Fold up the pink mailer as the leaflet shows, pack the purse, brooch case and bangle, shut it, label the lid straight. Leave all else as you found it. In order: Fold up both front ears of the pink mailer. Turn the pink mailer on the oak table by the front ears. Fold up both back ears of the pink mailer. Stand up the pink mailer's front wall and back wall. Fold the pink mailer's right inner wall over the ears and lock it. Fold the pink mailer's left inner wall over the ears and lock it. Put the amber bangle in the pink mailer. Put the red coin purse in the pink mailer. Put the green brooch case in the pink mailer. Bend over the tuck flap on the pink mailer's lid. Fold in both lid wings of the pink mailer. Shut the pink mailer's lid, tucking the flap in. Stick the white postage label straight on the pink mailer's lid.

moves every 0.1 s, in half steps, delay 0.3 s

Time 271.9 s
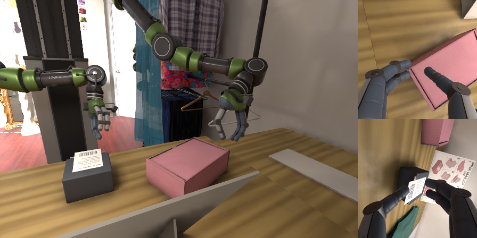C519 R433567392542554427549419469029t500476646i512522646m488523646e337520397 L544562385493595469405484472025t500522645i512480646m488480646e487493441

R479518483519540483500 L476500537517450529500
hold
L490498510504486508500
hold
hold
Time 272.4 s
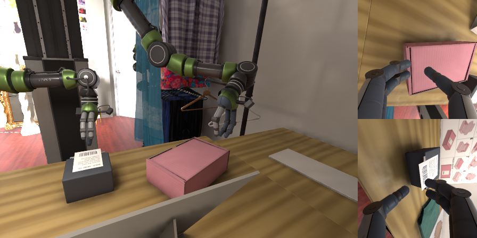C519 R423573389525560424522420444029t500476646i512522646m488523646e331520395 L539562393481595476432470433025t500522645i512480646m488480646e481500447

R498500500
hold
R502500498
R504500494500498498500
R507506486
R509512480m500499500
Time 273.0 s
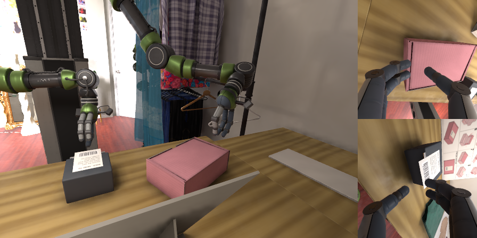C519 R423573388523562425518421441029t500476646i512522646m488523646e331520395 L538562394479595477437469429025t500522645i512480646m488480646e480501448

R511518473
R513518471t500501500i500499500
R513514469t500503499m500498500
R515510467t500502500m500499500
R515506467t500502500m500499500
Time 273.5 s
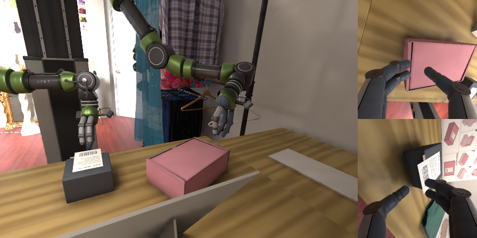C519 R425575385523562425518421441029t500476646i512522646m488522646e331520396 L538562394479595477437469429025t500522645i512480646m488480646e480501448

R513502467t500504499i500497499m500497499
R509498476t500505500i500496500m500496500
Rm500496500
R502498494t500503501i500497501m500496501
Rt500504500i500497500m500496500
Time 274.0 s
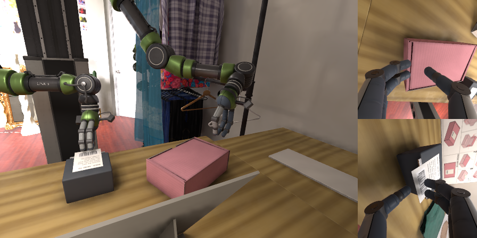C519 R428577379523562425518421441023t500480645i512520646m488520646e333520397 L538562394479595477437469429025t500522645i512480646m488480646e480501448

Rt500505500i500496500m500495500
Rt500505500i500496500m500495500
Rt500505500i500496500m500495500
Rt500505500i500496500m500495500
Rt500505500i500496500m500495500
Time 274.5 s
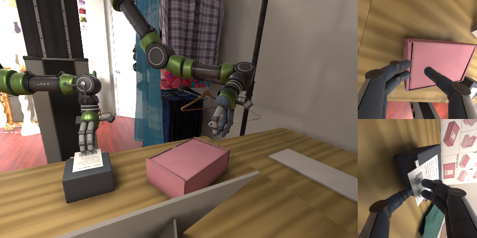C519 R429577377524562425518421441011t500487645i512515646m488514646e334520397 L538562394479595477437469429025t500522645i512480646m488480646e480501448

Rt500501500i500496500m500499500
Ri500496500m500500499
Rt500499499i500495500m500500499
Rt500504499i500499500m500497499
Rt500507497i500498498m500494498
Rt500509497i500497498m500494498
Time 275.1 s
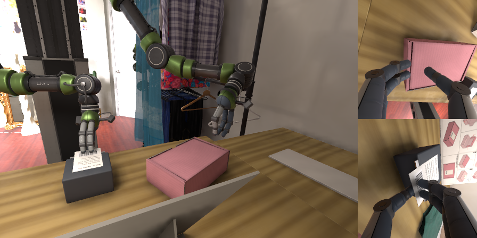C519 R429577377524562425518421441003t500490646i512510647m488511647e334520397 L538562394479595477437469429025t500522645i512480646m488480646e480501448

Ri500495498m500494498
R498498500t500506498m500493498
R498488498i500495498
R498474496
R500464494
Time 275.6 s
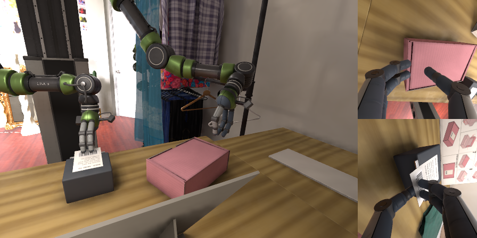C519 R429577378524561425518421441000t500493645i512510646m488510647e334520397 L538562394479595477437469429025t500522645i512480646m488480646e480501448

R500458494i500497499
R502456492i500496499m500494498
R504454490
R503456488
R503456488
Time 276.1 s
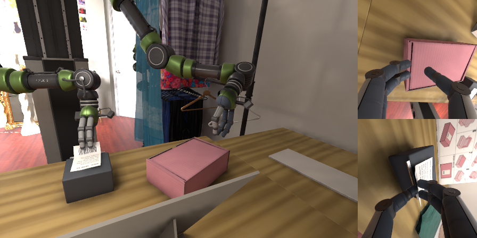C519 R429572377524562425518421441000t500494645i512508646m488508646e333520397 L538562394479595477437469429025t500522645i512480646m488480646e480501448

R503456488498502500500
R504454490
R502454492
R500454496
R498454498
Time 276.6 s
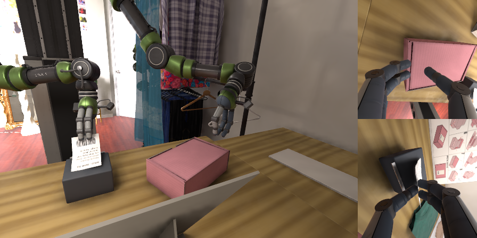C519 R431563374523562425518421441000t500494645i512508646m488507646e334520397 L538562394479595477437469429025t500522645i512480646m488480646e480501448

R498454500
R498452500
R498452500
R498452500
R496454500
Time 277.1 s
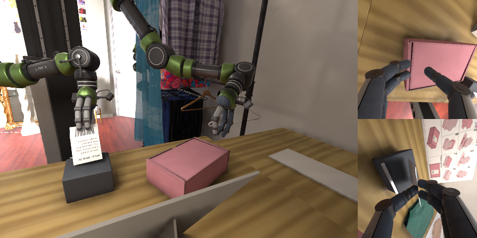C519 R431554374523561424518421441000t500494645i512508646m488507646e336520398 L538562394479595477437469429025t500522645i512480646m488480646e480501448

R496466500
hold
hold
hold
hold
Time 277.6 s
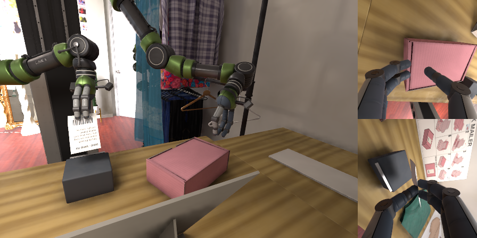C519 R431546374523561424518421441000t500494645i512508646m488507646e338520398 L538562394479595477437469429025t500522645i512480646m488480646e480501448

R538498502500494500500
R580500504500490500500
R614500507500484500500
R628500506500482500500
R632500506502480500500
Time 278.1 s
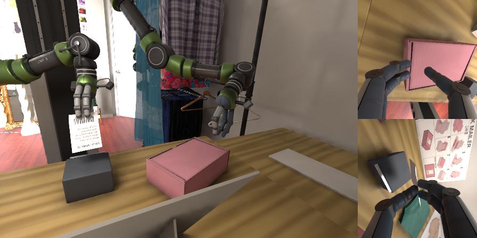C519 R433545374524561425519421442000t500494645i512508646m488507646e339520398 L538562394480595477437469429025t500522645i512480646m488480646e480501448

R632500506502478498500
R630500508502478498500
R630498508500476498500
R632498508500476500500
R632498506500476500500
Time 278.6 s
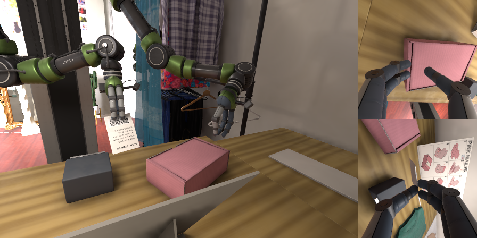C519 R459546375533562428526421444000t500494645i512508646m488507646e359518399 L538562394479595477437469429025t500522645i512480646m488480646e480501448

R632500506500478500500
R632500506502478498500
R630500506502480498500
R624498506502482498500
R590496506
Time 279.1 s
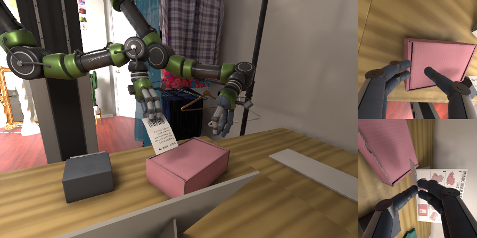C519 R486546377543561434534421449000t500494645i512508646m488507646e380511400 L538562394479595477437469429025t500522645i512480646m488480646e480501448

R550496504
R518498501500496500500
R502498500
hold
Rt500503499i500495498m500494497
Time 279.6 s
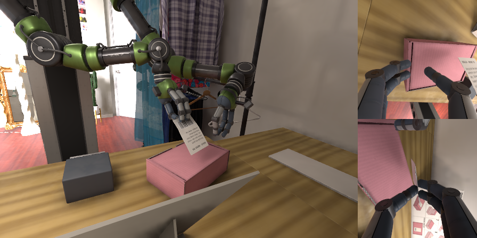C519 R506546378549562438538421452000t500494645i512508646m488507646e398500401 L538563394479595477437469429025t500522645i512480646m488480646e480501448

R496502502
R494520504
R492540506
R488556507
R488564507
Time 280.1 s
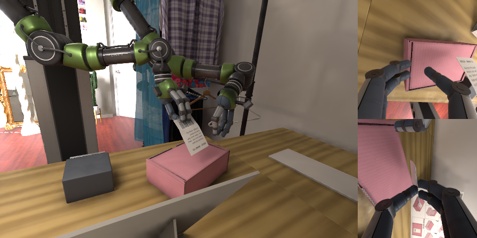C519 R506547378550562439539421452000t500494645i512508646m488507646e398500400 L538562394479595477437469429025t500522645i512480646m488480646e480501448

R486566507
R488564507
R488556507
R490546506
R492538504
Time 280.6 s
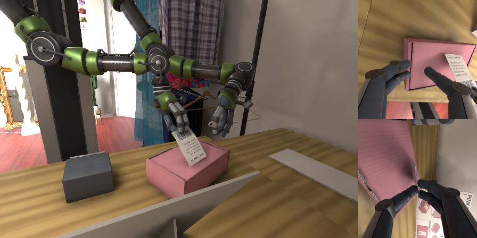C519 R505558379549562439539421452000t500494645i512508646m488507646e397500401 L538562394479595477437469429025t500522645i512480646m488480646e480501448

R492534504
R492534504
R492532504
R492522504
R494512502
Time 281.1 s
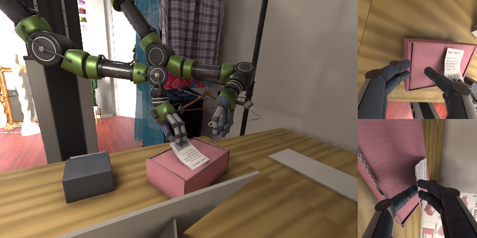C519 R503567380549561439538421452000t500494645i512508646m488507646e398500401 L538562394479595477437469429025t500522645i512480646m488480646e480501448

hold
hold
hold
hold
R496498500500498500500
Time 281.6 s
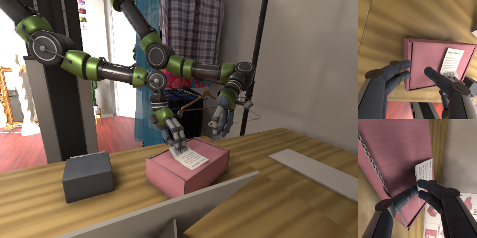C519 R503571381549562439539421452000t500494645i512508646m488507646e398500402 L538562394479595477437469429025t500522645i512480646m488480646e480501448

R494498500498494502500
R492498500498490502500
R490498502496488502500
R490498502496486502500
R492498502496486502500
R494498500498490502500
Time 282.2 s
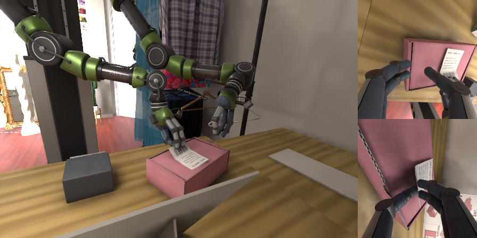C519 R502571381551562440540421453000t500494645i512508646m488507646e397500402 L538562394479595477437469429025t500522645i512480646m488480646e480501448

hold
hold
hold
hold
L483496485496496502500
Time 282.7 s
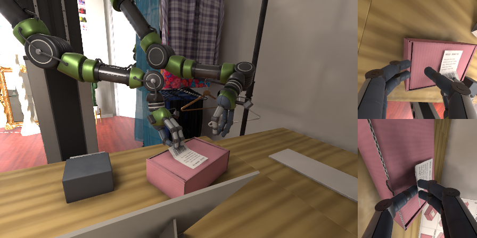C519 R502571381554561442545421458000t500494645i512508646m488507646e395502401 L538562394479595477437469429025t500522645i512480646m488480646e480501448

L469496467492494504500
L454498454490492506500
L450498448488490509500
L448498446486490509500
L448500446486488511500
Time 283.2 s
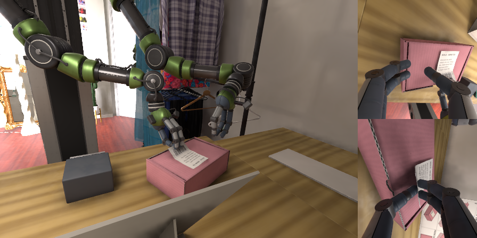C519 R502571381554561443545421458000t500494645i512508646m488507646e395502401 L536562391479594474439467428025t500522645i512480646m488480646e478502448

L450500446484488511500
L450502446484486511500
L450502446481484513500
L448506446479484515500
L450510448477480517500
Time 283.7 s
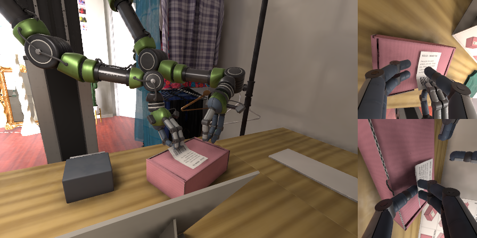C519 R501571381554561443545421458000t500494645i512508646m488507646e395502401 L526562380475590465447457427025t500522645i512480646m488480646e472506447

L454514452473478517500
L460520462471476519500
L469524473471476521500
L481526485477482515500
L490526494486488509500
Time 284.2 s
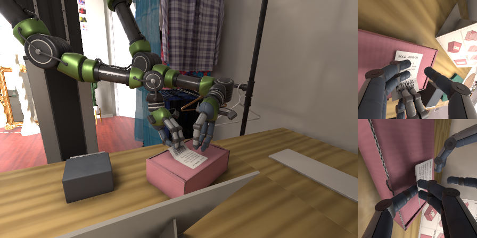C519 R501571381554561443545421458000t500494645i512508646m488507646e395502401 L517564370472581448461441429025t500522645i512480646m488480646e465510448

Ri500494497 L496526498
L496524500
hold
L496508500
Ri500496498 Li500498501
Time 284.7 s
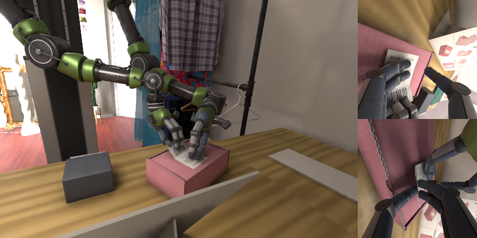C519 R502571381554561443545421458000t500493645i512508646m488507646e395502401 L515569367471571436473430434025t500522645i512480646m488480646e462511449

Lm500498501
Li500497501m500497501
Li500496501
Lm500496501
R498498502 Li500495501
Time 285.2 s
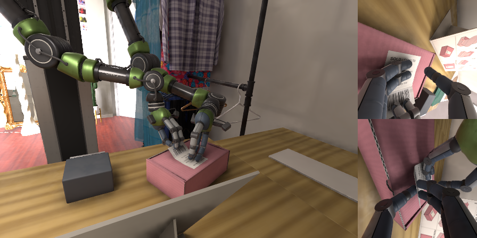C519 R501571381554561443545421458000t500493646i512506645m488507646e395502401 L515570367472572436473430433022t500522645i512482646m488482646e463511449

R500498504 Lm500495501
Li500494502
Ri500498499m500496498 Lm500495501
Rt500501500i500499500m500499500 Lm500495501
Rt500499500i500501500m500501500 Li500494501
Rt500498500i500502500m500502500
Rt500496500i500504500m500504500 Lm500495501
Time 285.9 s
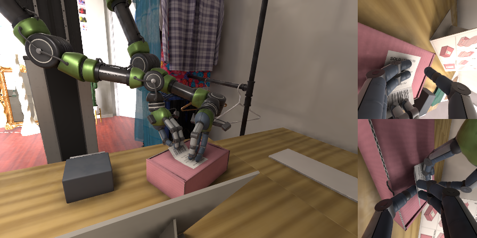C519 R502571381554561443545421458000t500493646i512506645m488507646e396502401 L515570367472572437473430433024t500522645i512481647m488480646e463511449

Rt500495500i500505500m500505500
Rt500491499i500507500m500507500 Li500493501
Rt500491499i500506501
Rt500492499m500504500
hold
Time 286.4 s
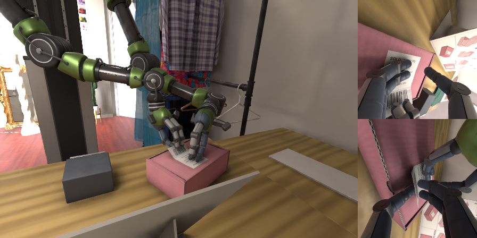C519 R502571382554561443545421458005t500488646i512510645m488510646e396502401 L515570367472572436473430433024t500522645i512481647m488480647e463511449

hold
hold
Ri500501501 Li500493502
R492500502t500498501
R488498505i500501500
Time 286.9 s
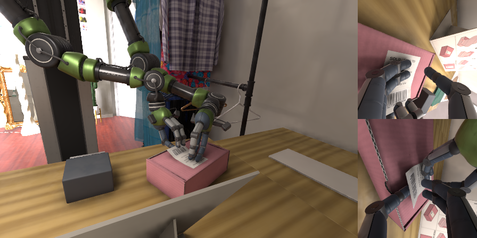C519 R502571381554561443545421458018t500481645i512515646m488516646e396501401 L515570366472572437473431433024t500522645i512480646m488480647e463511449

R476498507
R462498512t500499501
R451500516 Li500492501
R443500521t500500501
R443500521
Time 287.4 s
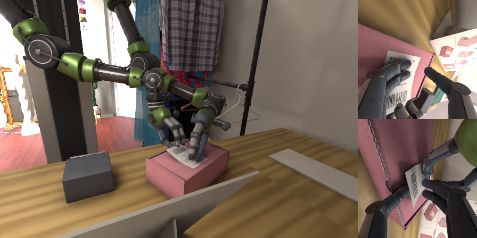C519 R501571382555561443545421458019t500480646i512516646m488516646e395502401 L515570367471572436473430433024t500522645i512480647m488480647e463511449

R439498519t500501499
R426490503
R413480482
R402472464 L496496500
R396468457t500501500 L494486502i500492502
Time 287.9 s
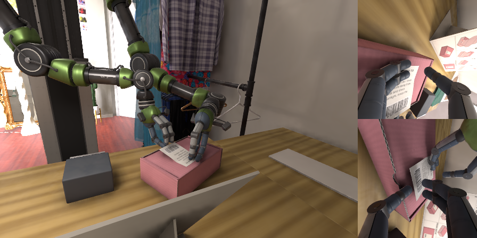C519 R491570385554561443545421458018t500481646i512517646m488516646e385509402 L515570367472572436473430433025t500522645i512480647m488479647e463511449

R394468455 L483474513m500497501
R392466457 L467464528m500501500
R392466457 L454466540i500500499m500503499
R396468461 L444478549i500505498
R423476469 L444498549i500506498
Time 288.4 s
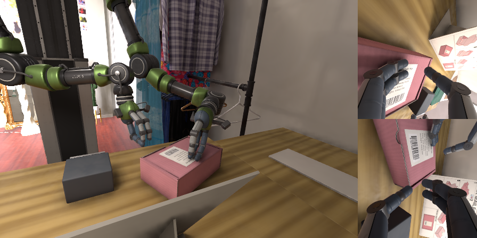C519 R472565378554562443545421458017t500482645i512517646m488516646e366517399 L514568367471572437473430433030t500522645i512474648m488476648e462511450

L450516544i500505499m500501500
L465518532
hold
hold
L494500502
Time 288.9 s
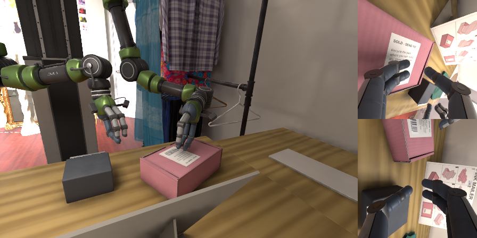C519 R457560372554561443545421458017t500483645i512517646m488516646e349520398 L504566376471572436473430434026t500522645i512478646m488479647e449517456

hold
hold
hold
hold
L488498505
